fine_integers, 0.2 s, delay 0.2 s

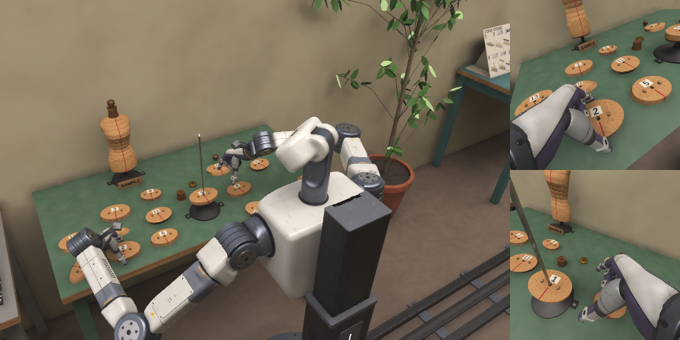R 554 8 909, 2 42 -91, 100 3 3, 62, tips 15 -6 125, 15 99 126, 6 43 74, -10 40 66, -22 39 59. L 479 450 796, -7 -42 -91, -98 18 -1, 64, tips 15 8 124, 16 -99 126, 6 -43 74, -10 -40 66, -22 -39 60. Base. Camera -626 592 1889, 69 -42 -59, -51 -86 1
55388,773,90859,-19591,-20232,-4598,6193,1459,-559,12461,1469,9920,12558,603,4349,7434,-995,3971,6570,-2157,3901,5939,47909,45000,79605,17869,-21391,4046,6418,1505,773,12436,1557,-9947,12575,641,-4342,7423,-1004,-3999,6562,-2172,-3926,5966,0,0,0

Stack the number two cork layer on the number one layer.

55396,773,90856,-19592,-20231,-4597,6184,1467,-518,12464,1477,9882,12563,605,4357,7394,-996,3987,6521,-2132,3902,5943,47910,44977,79645,17868,-21391,4048,4842,1513,-123,12433,1505,-9226,12563,641,-4348,7451,-1006,-3998,6569,-2068,-3851,5895,0,-11,1
